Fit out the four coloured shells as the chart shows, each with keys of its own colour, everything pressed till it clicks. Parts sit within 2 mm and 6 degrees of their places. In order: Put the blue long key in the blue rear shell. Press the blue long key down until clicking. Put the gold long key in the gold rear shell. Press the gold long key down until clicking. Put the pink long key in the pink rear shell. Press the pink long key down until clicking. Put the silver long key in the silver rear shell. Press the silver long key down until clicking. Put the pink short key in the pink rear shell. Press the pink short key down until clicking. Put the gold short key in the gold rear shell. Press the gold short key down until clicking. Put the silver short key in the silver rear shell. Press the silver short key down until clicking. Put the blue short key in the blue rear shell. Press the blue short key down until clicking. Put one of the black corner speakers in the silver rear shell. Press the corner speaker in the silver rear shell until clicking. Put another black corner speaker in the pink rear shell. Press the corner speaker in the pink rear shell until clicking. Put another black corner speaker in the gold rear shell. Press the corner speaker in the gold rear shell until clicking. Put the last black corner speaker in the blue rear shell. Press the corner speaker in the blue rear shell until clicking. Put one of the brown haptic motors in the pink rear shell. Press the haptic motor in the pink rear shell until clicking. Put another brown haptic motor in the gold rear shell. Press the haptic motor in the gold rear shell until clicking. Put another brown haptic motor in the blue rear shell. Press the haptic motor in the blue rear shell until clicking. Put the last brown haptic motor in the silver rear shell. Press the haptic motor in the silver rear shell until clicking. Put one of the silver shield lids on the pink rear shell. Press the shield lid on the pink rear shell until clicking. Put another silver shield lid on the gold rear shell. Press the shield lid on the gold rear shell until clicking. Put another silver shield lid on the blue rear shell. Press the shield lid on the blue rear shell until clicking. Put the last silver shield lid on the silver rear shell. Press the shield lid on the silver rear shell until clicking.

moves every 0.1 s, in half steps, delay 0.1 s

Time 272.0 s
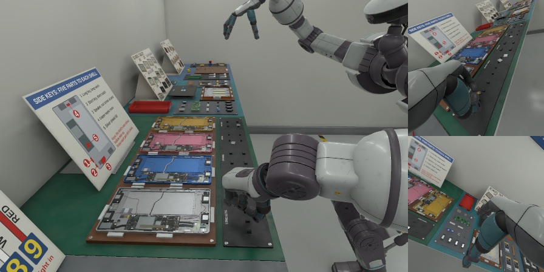C524 R549521594500600500400500510119t521486652i530630654m506630655e654530645 L527605377508598518571507430000t524456633i527432636m509445582e645544306

L394488512500466500500i500502499e430490518
L390492513500468502500
L390494511500470504500t500497498
L390498513498472502500t501496498i501503498
L390500511498472502500i501504498m500500499e415490538
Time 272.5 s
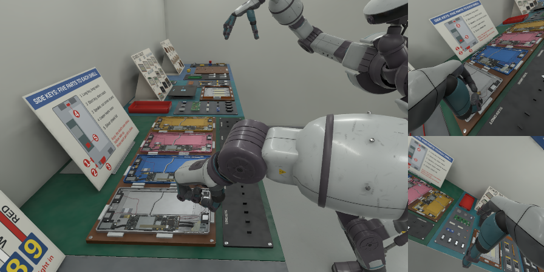C524 R549521594501600500400501510119t521486652i530630654m506630655e653530645 L499602381503598520588507453000t524455633i527432636m509445584e627543312

L388502511498472502500t501496498m500500498e417486542
L388502511498472504500m500500497e421490544
L390502513498470504500e423492548
L390504511498468502500e423488554
L392506511498466502500
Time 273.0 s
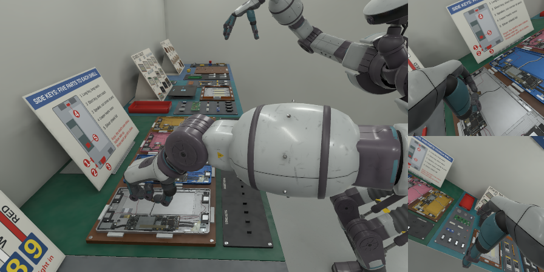C524 R549521594501600500400501510119t521486652i530630654m506630655e653530645 L470602384498598520597506476000t524455633i528432636m509445582e605540323

L402512510498464504500
L416518510498464504500
L440522507498472504500
L466526503498484502500e475496525
L486518500498492502500e488498512
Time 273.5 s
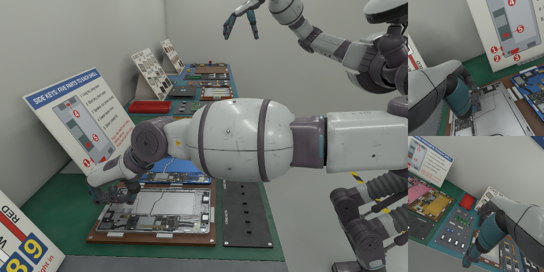C524 R549521594501600500400501510119t521486652i530630654m506630655e654530645 L448606387493598519600507503000t524455633i528432636m509445581e587540337

L496506498
Lt500497499i500503499m500500501
Lm500500502
L500502500m500500503
L498504500
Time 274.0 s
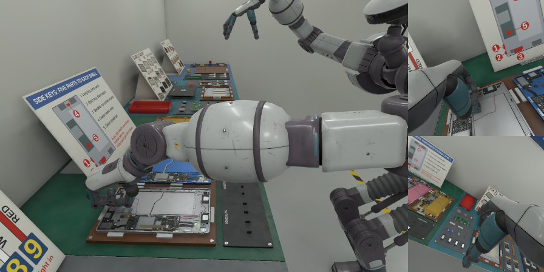C524 R549521594500600500400501510119t521486652i530630654m506630655e653530645 L448608386492598518600507505000t524455633i527432636m509445583e586539339

L498508500500498502500
L500508500
L500506498500498500500i500502499
Lt500499500i500501500
L500500500t500501500i500499500
